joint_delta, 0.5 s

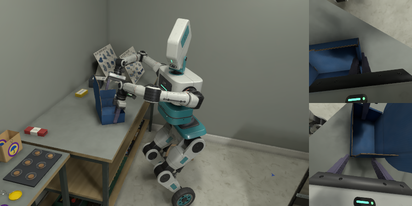R joints 121 77 -115 120 -77 63 -46, 444 -259 887, 32 37 -87, 95 -11 30, 91. L joints 106 9 -106 92 -87 74 -97, 480 -13 824, 22 0 -98, -1 100 -1, 9. Torso joints 239. Base. Camera 789 1279 1663, -37 -81 -46, -92 37 9

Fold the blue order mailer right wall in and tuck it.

R528431461529440494539500 L489499493495496491496491 T499 B500500500
